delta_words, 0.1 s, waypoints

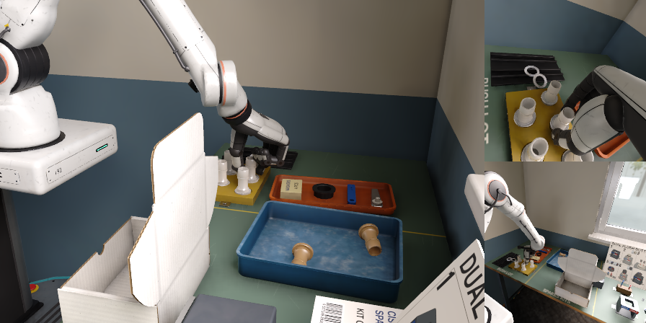R 25 435 1056, -10 98 20, 82 -3 57, 16, tips 21 40 177, 22 93 178, 9 62 105, -14 57 94, -30 56 85. Base. Camera 478, 0 36 93, 100 0 0

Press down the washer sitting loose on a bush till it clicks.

R right 1 down 1 tipaway 0 close 1t500502499i500499499m500500496r500500496l501500496 B499500500
